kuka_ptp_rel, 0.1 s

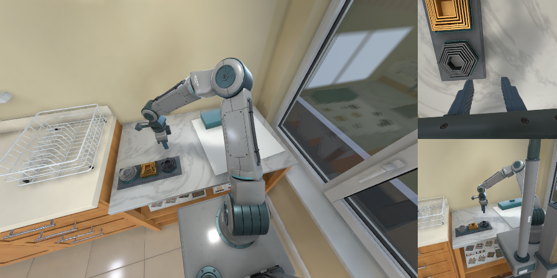R joints 13 44 58 105 -46 56 -27, 499 233 143, 1 0 -100, 100 2 1, 41. Torso joints 550. Base. Head -15 51. Camera -3 130 736, 61 -17 -77, -26 -96 0

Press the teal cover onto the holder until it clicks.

PTP_REL {A1 2.52, A2 0.30, A3 -0.12, A4 -0.61, A5 0.10, A6 0.22, A7 -3.34}
